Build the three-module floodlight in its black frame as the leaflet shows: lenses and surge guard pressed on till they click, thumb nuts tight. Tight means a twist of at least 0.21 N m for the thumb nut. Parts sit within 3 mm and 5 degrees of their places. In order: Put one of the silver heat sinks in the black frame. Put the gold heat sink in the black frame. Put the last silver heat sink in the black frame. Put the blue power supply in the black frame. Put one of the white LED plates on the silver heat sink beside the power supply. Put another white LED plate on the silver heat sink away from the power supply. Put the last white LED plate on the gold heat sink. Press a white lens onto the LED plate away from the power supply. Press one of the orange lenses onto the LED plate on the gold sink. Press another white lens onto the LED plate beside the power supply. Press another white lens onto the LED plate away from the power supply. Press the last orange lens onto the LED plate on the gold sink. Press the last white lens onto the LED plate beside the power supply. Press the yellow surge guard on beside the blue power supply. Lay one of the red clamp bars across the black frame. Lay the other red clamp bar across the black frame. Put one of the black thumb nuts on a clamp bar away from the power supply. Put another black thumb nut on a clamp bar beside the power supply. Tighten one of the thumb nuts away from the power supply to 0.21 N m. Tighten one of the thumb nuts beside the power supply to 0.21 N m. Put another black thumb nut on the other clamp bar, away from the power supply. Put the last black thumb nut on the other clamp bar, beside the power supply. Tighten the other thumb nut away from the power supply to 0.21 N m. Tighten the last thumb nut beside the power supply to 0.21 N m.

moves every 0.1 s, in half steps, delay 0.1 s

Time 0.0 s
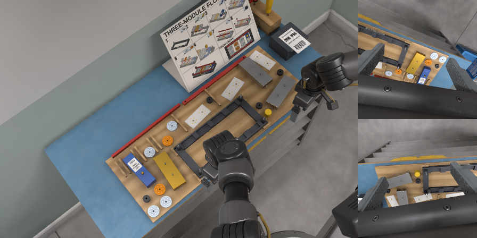C564 R579803403500600500433500426110e638710395 L507791343500600500433500426110e512699277

hold
R500494500 L500494500
R500480500e500482500 L500482500e500482500
R500464500e500464500 L500464500e500464500
R500450498e500452498 L500450498e500452498
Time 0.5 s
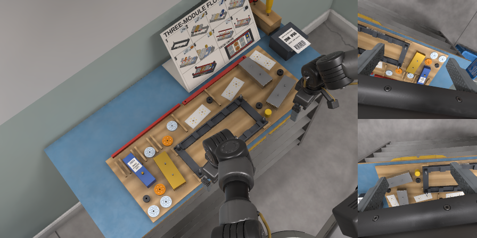C564 R579801403500600500433500426110e639709395 L507789343500600500433500426110e512698276

R502448498e502452496 L500448498e502454498
R500450498e502454498 L500450498e502454498
R500454500e500456500 L500454500e502456500
R500462500e498458504 L500462500e498458502
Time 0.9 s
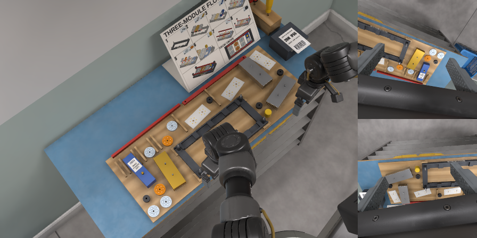C564 R579790403500600500433500426110e639699395 L507778343500600500433500426110e513689276

R500476500e497468506 L500476500e496466504
hold
hold
hold
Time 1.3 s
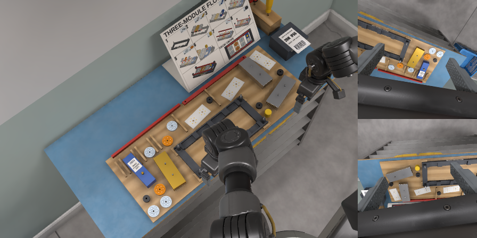C564 R579786403500600500433500426110e638693396 L507774343500600500433500426110e512682277

hold
R500498500
B500500499
B500500493
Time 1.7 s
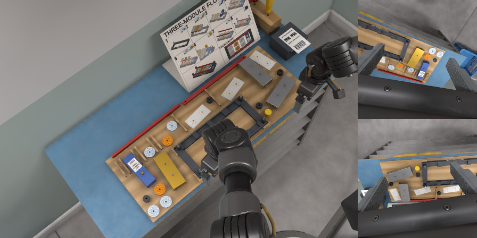C564 R579786403500600500433500426110e638693396 L507774343500600500433500426110e512682277

B500500481
R502500500 L502500502 B500500467
B500500455
R506500501 B500500444
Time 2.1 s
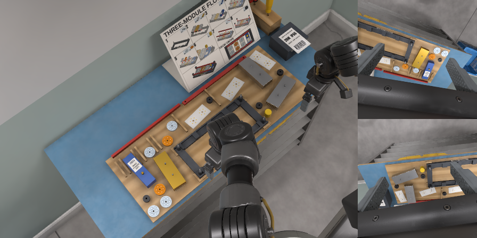C564 R584786404500600500430500429110e644693393 L510774347500600500430500429110e512682281

B500500434
L502500502 B500500427
B500500422
R502500500 B500500419
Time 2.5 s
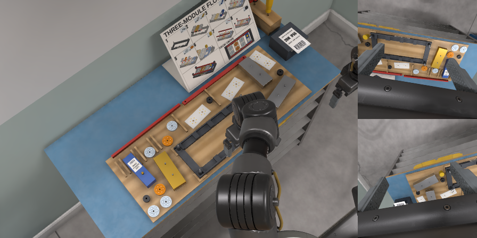C564 R612786404500600500417500445110e665693383 L528774364500600500417500445110e515682296

B500500419
B500500421
L500498498 B500500424
R498498498 B500500431
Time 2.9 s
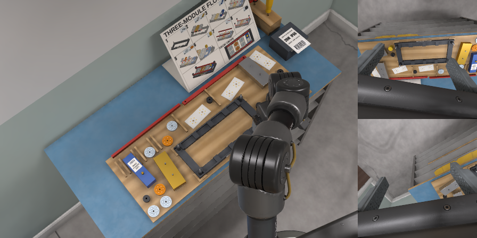C564 R642786397500600500406500465110e689693364 L551774377500600500406500465110e523682314

B500500439
B500500448
L496500500 B500500461
R496500500 L496500500 B500500474
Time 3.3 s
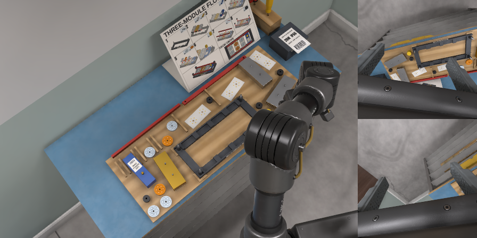C564 R662786387500600500402500481110e704693346 L569774383500600500402500481110e532682326

B500500486
R494498501 L494500499 B505500496
B515500501
R496500504 B529500501
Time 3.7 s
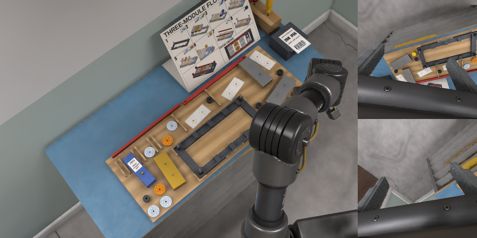C564 R666786385500600500401500485110e707693341 L572773385500600500401500485110e534682330

B543500500
B554500500
B562500500
B566500500
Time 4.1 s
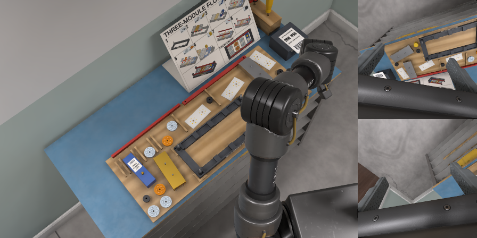C564 R663786404500600500401500485110e704693357 L569773403500600500401500485110e531682345

B565500500
B562500500
B554500500
B544500500
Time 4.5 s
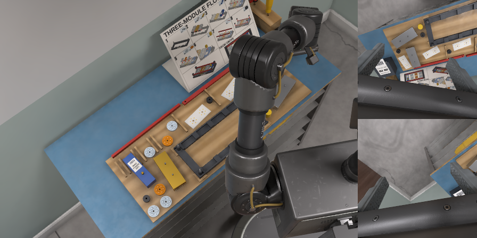C564 R658786430500600500401500485110e700693383 L565774430500600500401500485110e527682371

B533500500
B519500500
B507500503
R501496490 B500500511
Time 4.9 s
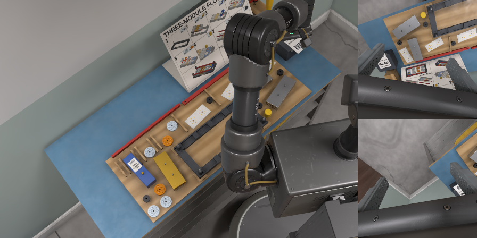C564 R657786443500600499401500485110e698693397 L563774442500600499401500485110e525682386

B499500524
R498498498 B499500537
L494502505 B500500549
R493502507 B500500559
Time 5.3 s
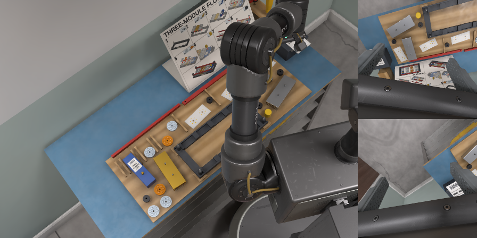C564 R649786446500600500403500478110e694693404 L555773438500600500403500477110e522682382

L494500501 B500500568
B500500574
L499498494 B500500579
R500498498 B500500582
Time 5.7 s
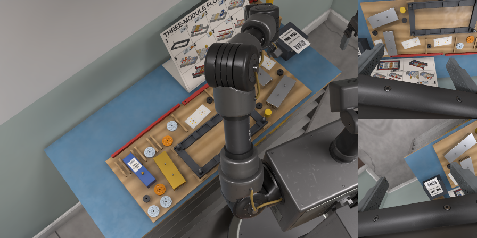C564 R624786456500600500409500459110e678693422 L534773430500600500409500459110e513682369

B500500582
B500500581
B500500576
B500500570
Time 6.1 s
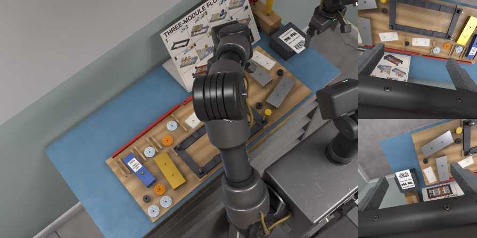C564 R593786461500600500421500439110e654693441 L512774415500600500421500439110e506682350

B500500562
B500500552
L502500502 B500500541
R504500502 B500500529
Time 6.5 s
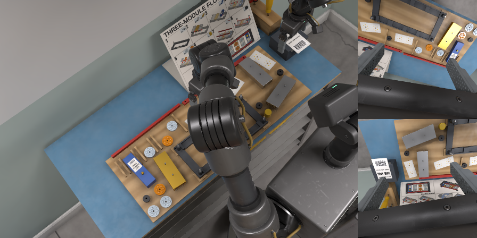C564 R571786460500600500432500427110e633693451 L499774400500600500432500426110e504682335

L502500502 B500500516
L504500502
R504500500
hold
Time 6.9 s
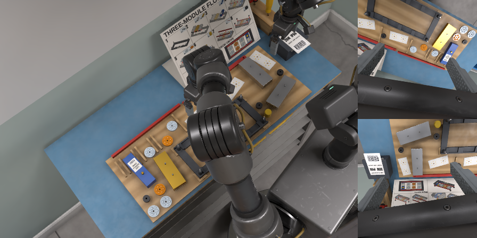C564 R566786459500600500435500424110e626693453 L496774397500600500435500424110e503682330

hold
hold
hold
hold
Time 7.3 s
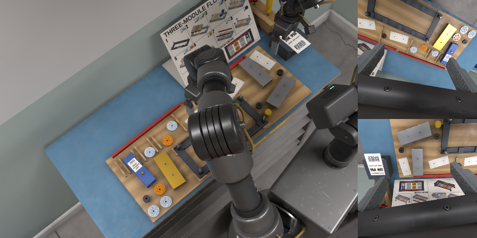C564 R566786459500600500435500424110e626693453 L496774397500600500435500424110e504682331

R504498504
R511498511500502502500
R518496518502504504500
R526496524503504506500e536504496
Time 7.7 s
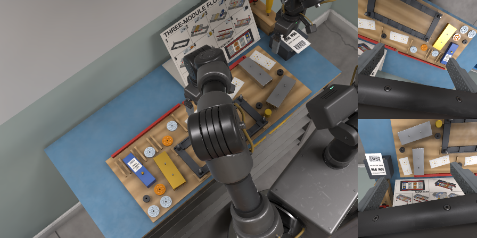C564 R567786460500600500435500424110e628693453 L496774397500600500435500424110e503682331

R535496529503506506500e546504494
R542496534503506508500e556510495
R548498536503508508500e564516496
R556502537503508510500e572522495
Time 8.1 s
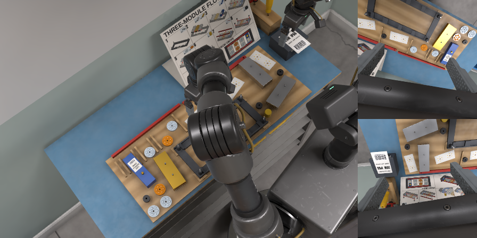C564 R575785467494600502432498427110e637695452 L496774397500600500435500424110e503682331

R562508538503508510500e578528494
R564516536501506512500e582536496
R565524530499504512500e584546496
R565532524497504512500e584556498
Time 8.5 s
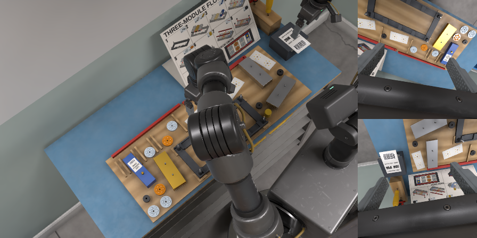C564 R587787474486599503429492430110e653701451 L496774397500600500435500424110e503682331

R562544518497502512500e582568500
R553554511495498513500e575576505
R542564502493494515500
R529572493493490515500
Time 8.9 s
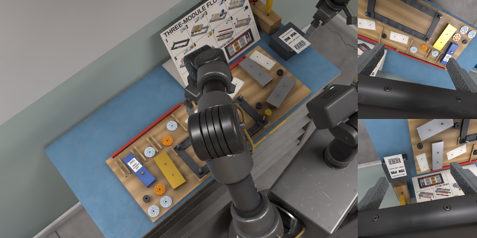C564 R599797477477597500430483431110e670714451 L496774397500600500435500424110e503682331

R515578485493486513500e546600518
R499582474491480513500e533610525
R483584468491474513500e517610530
R470582461493468513500e503602532
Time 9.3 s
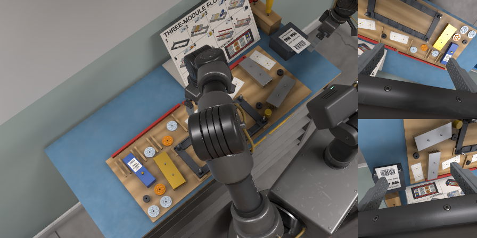C564 R601813473467594491441472424110e680735454 L496774397500600500435500424110e503682331

R457578454495464513500e488604537
R447572449497460510500e468596543
R441564448501456510500e451584549
R438558446503452508500e442574546
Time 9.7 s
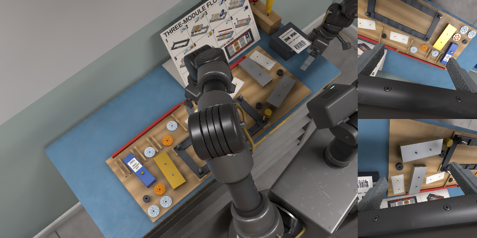C564 R594827466463591481462466414110e678755462 L496774397500600500435500424110e503682331

R434546446507448507500e430562549
R441542448509446505500e422548548
R445534455513446505500e416526546
R452526461514446503500e412514543
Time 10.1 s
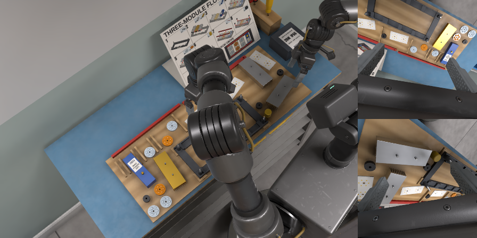C564 R580838454468590470501469405110e664768472 L496774397500600500435500424110e503682331

R459520468518446500500e409502539
R468516477520448498500e409490535
R475512486522450496500e414476529
R481506496522452496500e420470524
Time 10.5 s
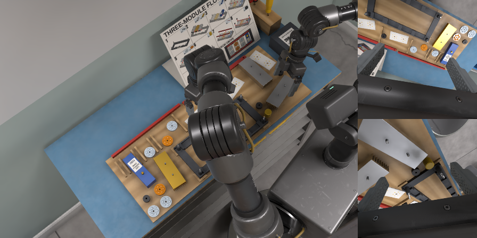C564 R572842448480594472536481409110e647769480 L496774397500600500435500424110e504682331

R488504503522456496500e427466517 Le498498500
R491500509522460494500e435464514
R495498515522464494500e440458508
R498494518521466492500e446458507
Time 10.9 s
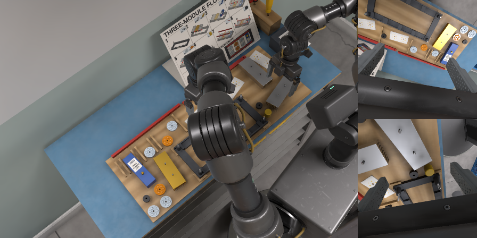C564 R569843449490598482562492422110e632763483 L496774397500600500435500424110e503682331

R500494520519470492500e452460503
R502494520517476492500e460466500
R500490520516480494500e468466499
R502492516512484495500e476474498
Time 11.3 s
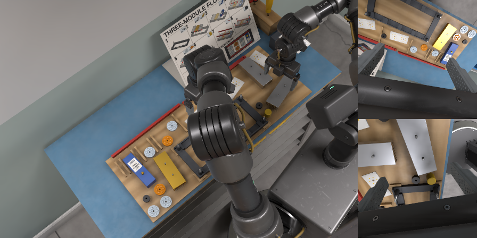C564 R569842453498600494576498435110e622755484 L496774397500600500435500424110e503682331

R501494512510490497500e482480498
R503496508506494497500e490488499
Re494492499
hold
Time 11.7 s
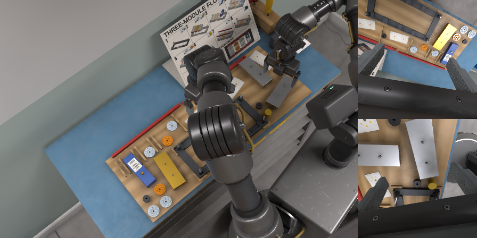C564 R570840456500600500581500441110e618750484 L496774397500600500435500424110e503682331

hold
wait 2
R502502500500500500460 L498502498500498500460
R512512497500500500460 L491516495500488500460
R521530492500500500460 L483536488500472500464e462516502
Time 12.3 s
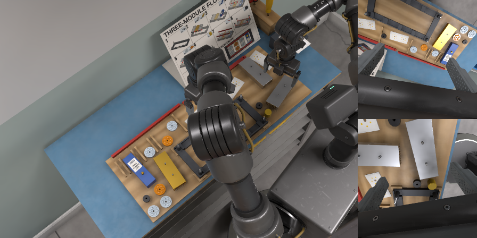C564 R570841456500600500581500441110e618750484 L496774397500600500436500423105e503682331

R525554491 L470562479500446500500e426534503
R520572494500500500474 L459582472500424500500e402552504
R512568497 L453594468500406500500e394566502
R504550498 L451594469500396500500e400572502
